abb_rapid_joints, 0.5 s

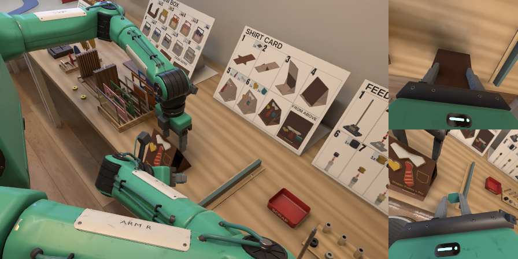R joints 82 37 -120 140 10 -85 -114, 450 -103 102, 73 17 -66, 58 -65 48, 28. L joints 80 25 -94 107 78 -85 -82, 503 41 91, 0 1 -100, 27 -96 -1, 70. Torso joints 609. Base. Camera 266 -572 751, 33 65 -68, 90 -44 1
T_ROB_R: MoveAbsJ [81.9,36.8,-119.7,140.2,9.5,-84.6,-113.5], vmax, fine, tool0;
T_ROB_R: g_MoveTo 28.3;
T_ROB_L: MoveAbsJ [79.7,25.2,-94.3,107.0,78.5,-84.8,-81.5], vmax, fine, tool0;
T_ROB_L: g_MoveTo 69.5;
Set_torso [608.7];
Set_base [0.0,0.0,0.0];

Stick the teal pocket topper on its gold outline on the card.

T_ROB_R: MoveAbsJ [82.3,22.5,-130.0,138.3,-2.6,-96.7,-129.8], vmax, fine, tool0;
T_ROB_R: g_MoveTo 26.2;
